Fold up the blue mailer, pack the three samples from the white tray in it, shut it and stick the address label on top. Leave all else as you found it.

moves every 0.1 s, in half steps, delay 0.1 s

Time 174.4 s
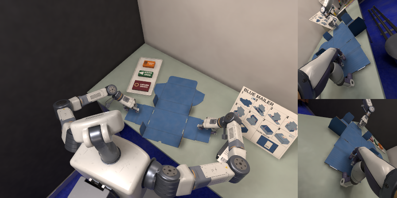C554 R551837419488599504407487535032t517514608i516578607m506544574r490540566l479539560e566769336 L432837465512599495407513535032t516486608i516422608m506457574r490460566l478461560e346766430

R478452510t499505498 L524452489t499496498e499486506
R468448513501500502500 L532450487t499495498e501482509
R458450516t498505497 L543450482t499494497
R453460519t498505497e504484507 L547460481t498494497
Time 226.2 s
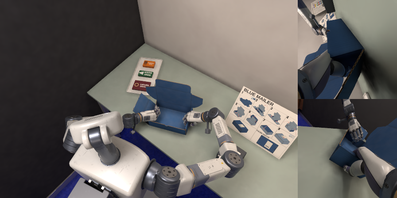C554 R525833430476597509409474532004t516542623i521560624m504561624r488562621l473569609e562772344 L473827457531544584406500534000t516458623i522446625m505447626r487447621l473450609e355790419

Rt504532482
Rt504533481i500484493
R500504507504504502500m501493497
R499508506511506491500
R499512506517508479500
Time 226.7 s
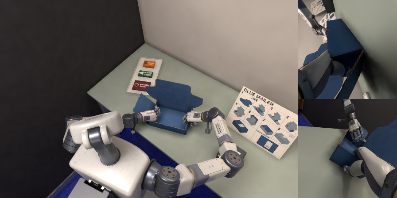C554 R525833430478597510409476532004t516542622i521560624m504561624r488562621l473568609e563771343 L473827457531544584406500534000t516458623i522446625m505447625r487447621l473450609e355790419

R500516507522508471500e520486465
R500522507524508470500t503530483m500492496r500496499l501498500e518486469
R503526508529508471500e516490466
R505528508532506477500
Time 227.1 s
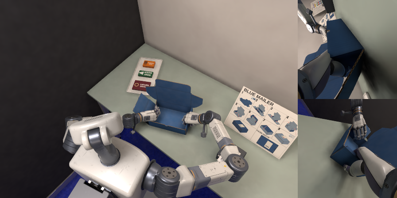C554 R525833430495597523407487534003t516544622i522561624m505563624r488564621l473566609e566769338 L473827457531544585406500534000t516458623i522446625m505447626r487447621l473450609e355790419

R508532509534504478500t504531482i498482493m500492497l500498500
R509536511532504479500
R508538509530504483500
R509542511525504486500
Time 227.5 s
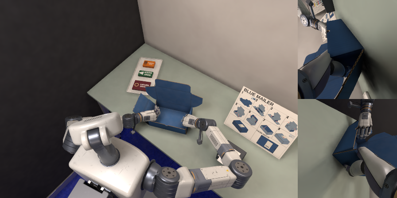C554 R526834431510589544406493534003t516545622i521562624m505563624r488564622l473566610e568768331 L472827457530544585406500534000t516458623i522446625m505447626r487447621l473450609e355790419

R511544510516502492500l500497499
hold
hold
R512546511
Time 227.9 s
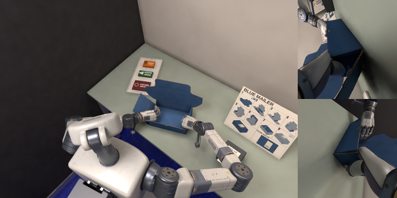C554 R525834431515585551407495536003t517544622i521561624m505563624r488564622l473565609e568768329 L472827457530544585406500533000t516458623i522446625m505447626r487447621l473450609e356790419

R512548511t502525486i500486495m500494497l500498500
Rt501520490i500489496m500495498r500496499l500499500
Rt501516493i500491498m500497499r500497499
Rt501514494i499493498
Rt500512496i499494499m500498500r500498499
Rt500511496i499495498
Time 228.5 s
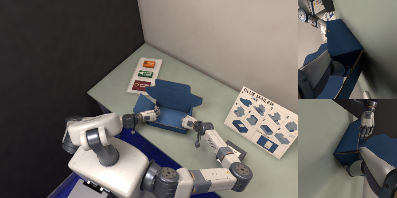C554 R525834432515585551407495536005t517542623i521561624m505563624r488563621l473565609e568769329 L472827457530544585406500533000t516458623i522446625m505447626r487447621l473450609e356790419

Rt500510497i500495499m500499500
R514548507i500496499r500499500
Rt500509497
R514548507507498496500
Ri500497499
hold
